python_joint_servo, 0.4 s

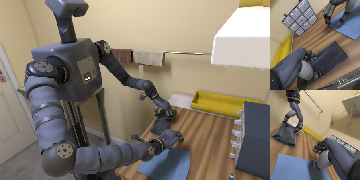R joints 55 41 -93 87 21 10 40, 551 -41 176, 29 50 -82, 41 71 57, 29, tips 14 25 124, 21 69 125, 4 69 125, -13 70 122, -27 71 110. L joints 13 34 -36 117 16 -74 33, 468 154 167, -1 0 -100, -98 21 1, 43, tips 15 -19 125, 21 -76 125, 4 -78 126, -13 -76 122, -28 -78 110. Torso joints 830. Base. Camera 608 -653 768, -32 84 -44, 95 31 -8
right.servo_j([0.962, 0.717, -1.618, 1.515, 0.364, 0.181, 0.690])
right.gripper.move(0.029)
right.move_thumb(0.014, 0.025, 0.124)
right.move_index(0.021, 0.069, 0.125)
right.move_middle(0.004, 0.069, 0.125)
right.move_ring(-0.013, 0.070, 0.122)
right.move_little(-0.027, 0.071, 0.110)
left.servo_j([0.226, 0.587, -0.625, 2.048, 0.285, -1.294, 0.583])
left.gripper.move(0.043)
left.move_thumb(0.015, -0.019, 0.125)
left.move_index(0.021, -0.076, 0.125)
left.move_middle(0.004, -0.078, 0.126)
left.move_ring(-0.013, -0.076, 0.122)
left.move_little(-0.028, -0.078, 0.110)
torso.move(0.830)
base.move(0.000, 0.000, 0.000)

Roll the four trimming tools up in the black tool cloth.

right.move_thumb(0.015, 0.025, 0.124)
right.move_index(0.021, 0.068, 0.125)
right.move_ring(-0.013, 0.069, 0.122)
left.servo_j([0.130, 0.612, -0.609, 2.087, 0.170, -1.160, 0.627])
left.gripper.move(0.049)
left.move_thumb(0.015, -0.016, 0.125)
left.move_index(0.021, -0.078, 0.125)
left.move_middle(0.004, -0.079, 0.126)
left.move_ring(-0.013, -0.078, 0.122)
left.move_little(-0.028, -0.081, 0.109)
